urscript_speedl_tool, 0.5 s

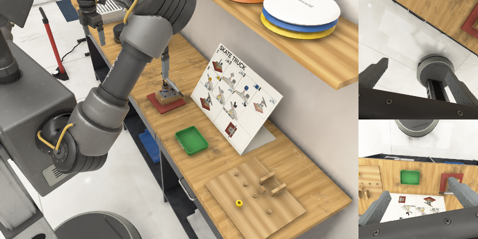R -92 612 850, 0 100 0, -71 0 71, 110. L -378 718 1218, 0 100 0, 71 0 -71, 110. Base. Camera 1024, -1 71 70, 100 1 0

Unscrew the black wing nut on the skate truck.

speedl(in_tool([0.000, 0.001, 0.000, 0.00, 0.00, 0.00]), a=5) # right
rq_move(0) # right
speedl(in_tool([0.000, 0.000, 0.000, 0.00, 0.00, 0.00]), a=5) # left
rq_move(0) # left
set_base([0.039, 0.005, 0.537])
